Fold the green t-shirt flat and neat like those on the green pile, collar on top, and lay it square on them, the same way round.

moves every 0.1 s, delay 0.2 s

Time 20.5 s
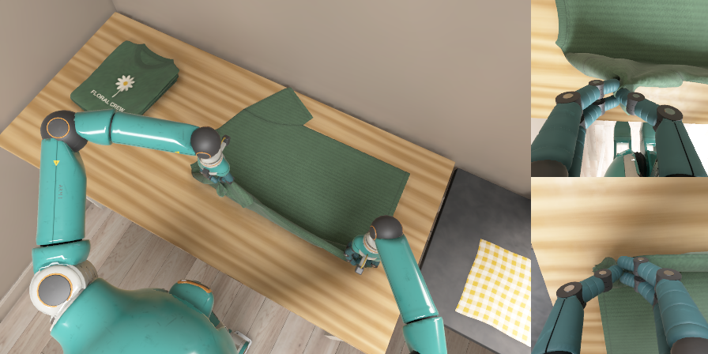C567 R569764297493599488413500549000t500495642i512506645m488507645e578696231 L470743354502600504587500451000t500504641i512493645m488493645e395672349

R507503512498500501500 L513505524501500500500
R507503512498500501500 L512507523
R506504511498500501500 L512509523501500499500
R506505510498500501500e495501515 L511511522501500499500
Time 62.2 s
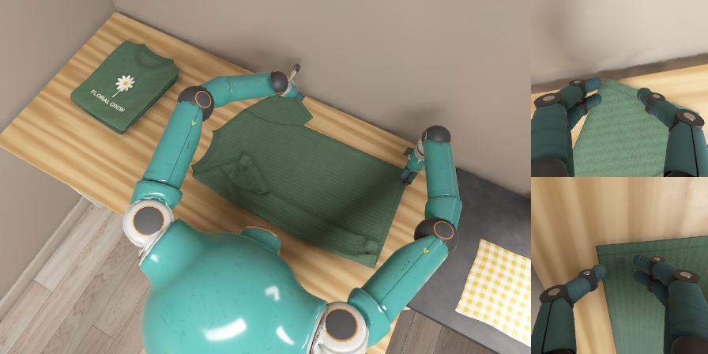C567 R619778371500600500451500413034t500474646i512525647m488526646e601709299 L528777453528582550576513437045t500531646i512470647m488470647e457697383

R501509502 L499511500
R500509502 L500511500
R500509501 L500510500
R501508501 L499508501
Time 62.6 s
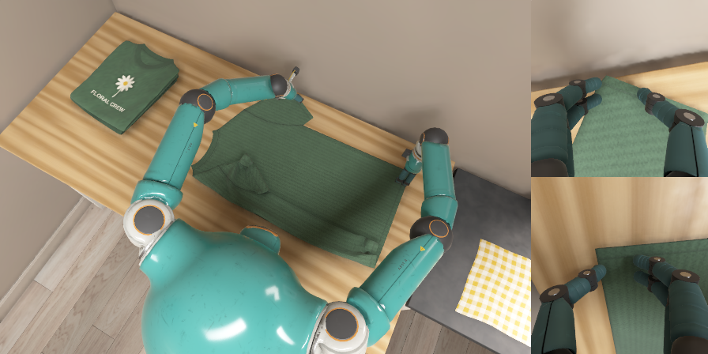C567 R620782372500600500451500413034t500474646i512525647m488526646e599711301 L527782453528582550576513437045t500531646i512470647m488470647e458701383

R501506501 L499506501
R500504501 L500504500
Rm500499500
R500502500
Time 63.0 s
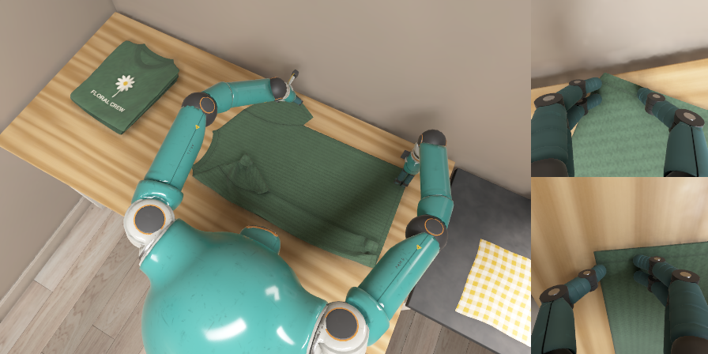C567 R620785372500600500451500413034t500474646i512525647m488526646e597713302 L527785453528582550576513437044t500531645i512470647m488470647e458703383

Lt500501500
Ri500501500
Rt500501500i500499500m500498500 Lt500499500i500501500m500502500
R500502500t500503499i500498500 L499501500500501501500t500497500i500503500
R500502499t500507498i500495499m500496499 Lt500493499i500506499m500505499
R500502499t500511497i500492498m500492498e503496498 L499501500501501502500t500487497i500510498m500510498
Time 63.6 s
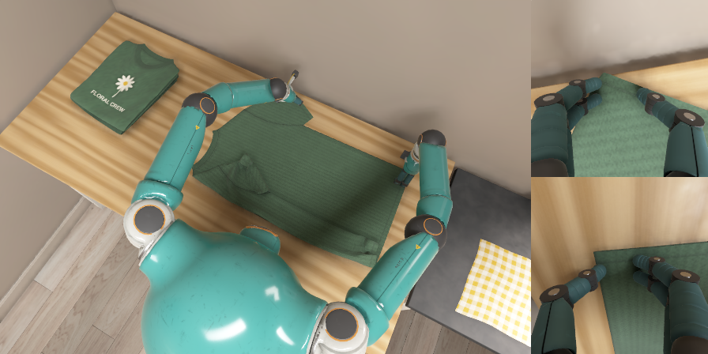C567 R620785372500600500451500413032t500475645i512524646m488524646e597713302 L527785453528582550576513436042t500530645i512471647m488471647e458703383

R499501499t500513495i500489497m500490497 L499501500501502502500t500483495i500514497m500514497
R499501499t500513495i500489497m500489497 Lt500486496i500512497m500512497
R499500498t500508498m500492499 L500499499500502501500t500496500i500505500m500505500
Rt500503500i500496500m500496500 L500499499501502502500t500504503i500498502m500499502
